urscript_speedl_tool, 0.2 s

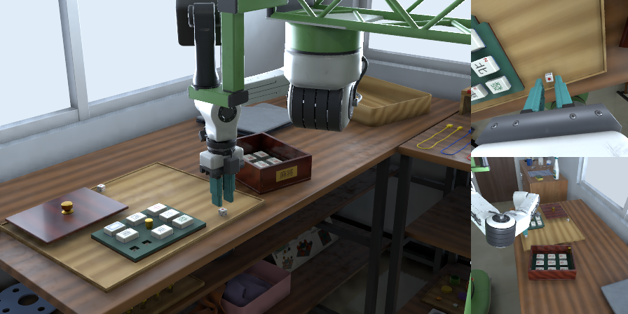R -36 621 1274, 0 100 0, 77 0 64, 24. Base. Camera 675, 0 38 93, 100 1 0

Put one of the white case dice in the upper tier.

speedl(in_tool([0.000, 0.000, 0.011, 0.00, 0.00, 0.00]), a=5)
rq_move(190)
set_base([0.000, 0.000, 0.00])
